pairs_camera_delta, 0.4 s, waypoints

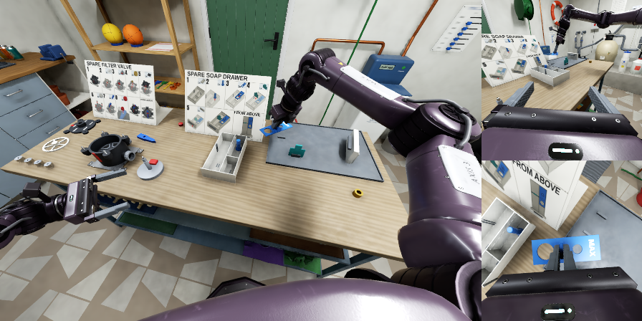R 149 -151 689, -18 36 91, 88 -35 31, 7. L -351 83 476, 89 -29 36, 44 73 -52, 110. Base. Camera 546, 0 -67 -74

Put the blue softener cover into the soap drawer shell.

R: position x=-85 y=+21 z=-10 rotation rx=-0.1 ry=-16.6 rz=-18.1 grip=-6 | L: position x=-1 y=+1 z=+0 rotation rx=+0.1 ry=-0.1 rz=+0.0 | base forward=+0 left=+0 turn_left=+0.0
